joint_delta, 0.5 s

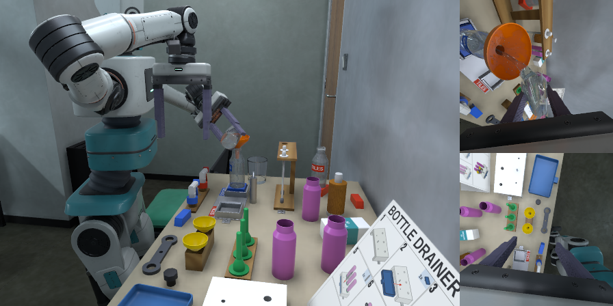R joints 152 72 -118 134 -57 104 -16, 267 -301 304, -2 -7 -100, -97 23 0, 103. L joints 57 27 -67 133 -145 68 156, 409 -90 234, 49 -70 -52, 62 -14 77, 51. Torso joints 394. Base. Camera 337 -1082 483, 5 96 -28, 100 -6 -1

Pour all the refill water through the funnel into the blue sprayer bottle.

L466501534500511489484497 B500500500
